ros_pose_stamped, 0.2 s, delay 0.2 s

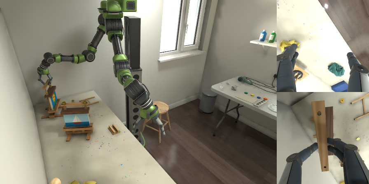R 666 13 309, 0 0 -100, -100 6 0, 19, tips 0 -19 145, 12 17 146, -12 17 146. L 41 919 381, 0 4 -100, -88 48 2, 126, tips 0 75 145, 12 -74 147, -12 -74 147. Base. Camera 284 1533 955, -26 -84 -47, -96 28 1
right_pose: {position: {x: 0.6665, y: 0.0128, z: 0.3087}, orientation: {x: 0.686, y: -0.727, z: -0.001, w: 0.001}}
right_gripper: {position: 0.0187}
right_thumb: {thumb_x: 0.0000, thumb_y: -0.0188, thumb_z: 0.1446}
right_index: {index_x: 0.0115, index_y: 0.0170, index_z: 0.1464}
right_middle: {middle_x: -0.0115, middle_y: 0.0170, middle_z: 0.1464}
left_pose: {position: {x: 0.0412, y: 0.9194, z: 0.3806}, orientation: {x: -0.511, y: 0.859, z: 0.016, w: 0.009}}
left_gripper: {position: 0.1261}
left_thumb: {thumb_x: 0.0000, thumb_y: 0.0752, thumb_z: 0.1454}
left_index: {index_x: 0.0115, index_y: -0.0741, index_z: 0.1465}
left_middle: {middle_x: -0.0115, middle_y: -0.0741, middle_z: 0.1465}
base: {forward: 0.0000, left: 0.0000, turn_left: 0.000}

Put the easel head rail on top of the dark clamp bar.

right_pose: {position: {x: 0.6649, y: 0.0125, z: 0.2983}, orientation: {x: 0.686, y: -0.727, z: -0.012, w: 0.009}}
right_gripper: {position: 0.0042}
right_thumb: {thumb_x: 0.0000, thumb_y: -0.0065, thumb_z: 0.1403}
right_index: {index_x: 0.0115, index_y: 0.0060, index_z: 0.1426}
right_middle: {middle_x: -0.0115, middle_y: 0.0058, middle_z: 0.1424}
left_pose: {position: {x: 0.0410, y: 0.9192, z: 0.3808}, orientation: {x: -0.511, y: 0.859, z: 0.016, w: 0.009}}
base: {forward: -0.0002, left: 0.0002, turn_left: 0.000}
